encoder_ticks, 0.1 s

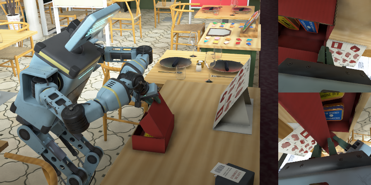R joints 114 40 -70 103 87 -65 -35, 579 -79 967, 31 58 -75, -93 1 -38, 21. L joints 123 14 -99 115 31 -94 100, 555 2 906, 84 0 -54, 2 100 3, 2. Torso joints 334. Base. Camera 983 -1495 1692, -30 86 -42, 95 31 -4
3346,2505,1257,3223,3042,1307,1653,21,3443,2211,920,3353,2396,976,3191,2,334,0,0,2048

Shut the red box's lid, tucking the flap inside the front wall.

3340,2508,1250,3229,3021,1316,1651,12,3444,2216,927,3356,2400,987,3188,0,334,0,0,2048
